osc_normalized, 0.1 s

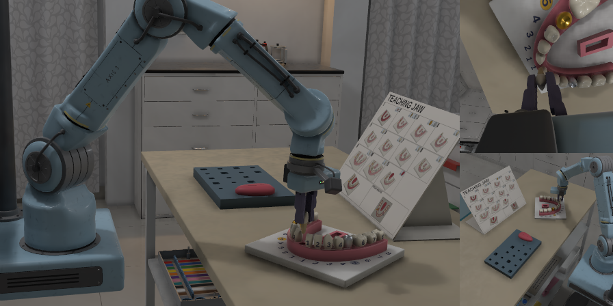R 499 -261 98, -2 0 -100, 92 40 -2, 14. Base. Camera 41 -1372 494, 26 94 -23, 96 -26 3

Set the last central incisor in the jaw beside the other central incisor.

[0.003, -0.002, -0.012, 0.000, 0.000, 0.000, 0.73, 0.000, 0.000, 0.000]
